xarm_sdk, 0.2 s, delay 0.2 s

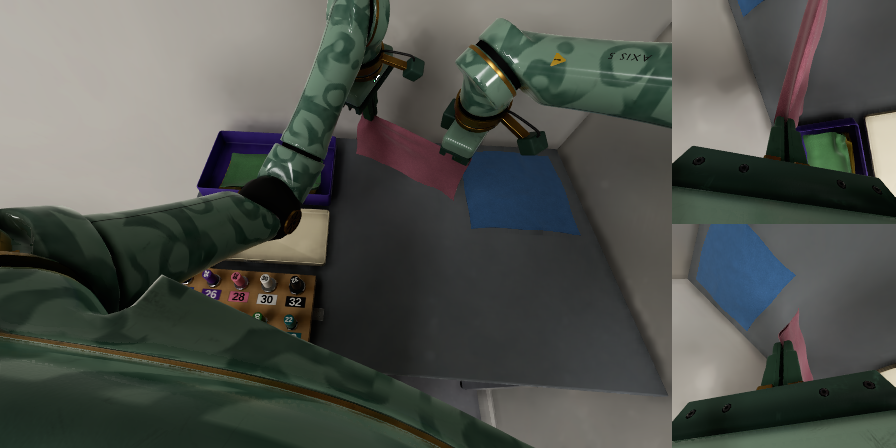R 560 -36 198, 34 -9 -94, -91 22 -35, 2. L 607 157 197, 33 -8 -94, -91 22 -34, 2. Base. Camera 122 27 579, 48 20 -86, 39 -92 0
right.set_servo_cartesian([560.2, -35.5, 198.0, -159.7, -0.5, -103.9])
right.set_gripper_position(16)
left.set_servo_cartesian([606.9, 157.4, 197.3, -160.2, 0.0, -103.6])
left.set_gripper_position(17)
base.move(0.0, 0.0, 0.0)

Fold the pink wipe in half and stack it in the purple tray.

right.set_servo_cartesian([560.4, -36.3, 197.9, -159.6, -0.5, -103.8])
right.set_gripper_position(0)
left.set_servo_cartesian([607.1, 157.0, 197.2, -160.3, 0.1, -103.5])
left.set_gripper_position(0)
base.move(3.7, 9.8, 13.8)
